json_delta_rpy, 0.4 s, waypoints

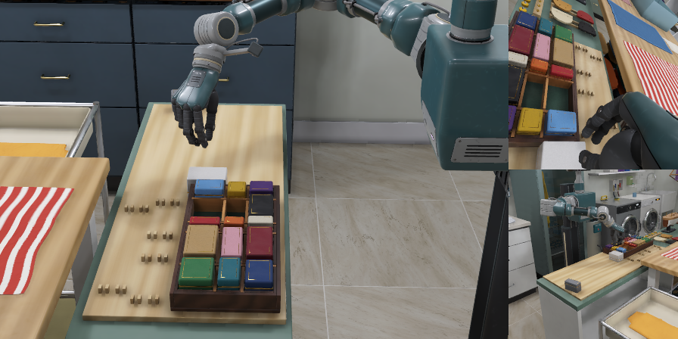R 532 -117 943, -8 4 -100, 47 88 0, 14, tips 15 32 124, 24 61 126, 6 61 125, -10 40 66, -22 39 59. Base. Camera 411 1326 1647, 1 -88 -47, -100 -2 1

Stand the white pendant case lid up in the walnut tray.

{"arm": {"position": {"x": 0.0, "y": -25.3, "z": -1.9}, "rotation": {"roll": 9.6, "pitch": 17.3, "yaw": -29.0}, "grip": 0.71, "thumb": {"thumb_x": 0.0, "thumb_y": -28.5, "thumb_z": 0.1}, "index": {"index_x": 0.0, "index_y": 29.1, "index_z": -0.3}, "middle": {"middle_x": 0.0, "middle_y": 30.0, "middle_z": 0.1}, "ring": {"ring_x": 0.2, "ring_y": -0.3, "ring_z": -0.2}, "little": {"little_x": 0.3, "little_y": 0.1, "little_z": -0.2}}, "base": {"forward": -0.1, "left": 0.4, "turn_left": 0.0}}
